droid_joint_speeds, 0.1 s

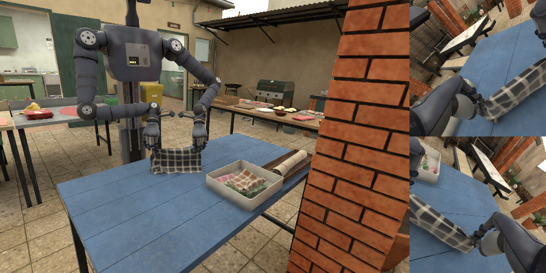R joints 17 11 -80 102 -22 -105 101, 332 -8 116, 6 -4 -100, 89 -45 7, 0, tips 16 41 123, 22 48 125, 8 51 126, -13 46 122, -28 49 109. L joints 25 53 -69 106 16 -32 41, 439 174 113, 8 -5 -100, -84 54 -9, 0, tips 14 -37 125, 22 -50 125, 2 -48 126, -13 -47 122, -27 -49 109. Torso joints 914. Base. Camera 1284 -370 529, -77 55 -32, 56 82 4

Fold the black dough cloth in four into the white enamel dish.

[0.01, 0.03, 0.02, 0.02, 0.02, 0.01, -0.02, 1.00, 0.000, 0.000, 0.000, 0.000, 0.000, 0.000, 0.000, 0.000, 0.000, 0.000, 0.000, 0.000, 0.000, 0.000, 0.000, 0.01, -0.04, 0.00, -0.02, 0.00, -0.03, -0.01, 1.00, 0.000, 0.000, 0.000, 0.000, 0.000, 0.000, 0.000, 0.000, 0.000, 0.000, 0.000, 0.000, 0.000, 0.000, 0.000, 0.000, 0.000, 0.000, 0.00]
